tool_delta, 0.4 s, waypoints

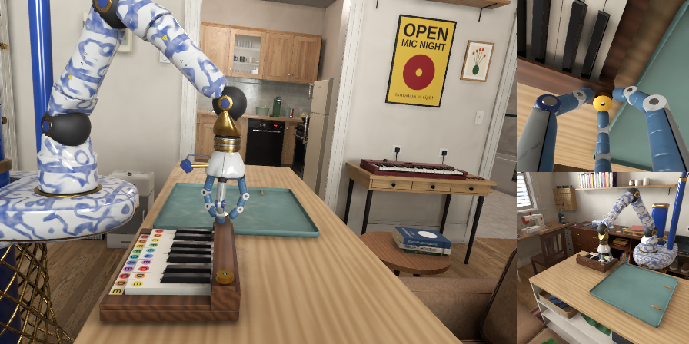R -60 269 741, 0 100 0, 5 0 100, 32, tips 0 -24 146, 21 12 146, -21 12 146. Base. Camera 1209, 2 22 98, 100 -8 0

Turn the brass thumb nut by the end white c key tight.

R501501500500500401496t500503499i497499500m503499499 B500500500
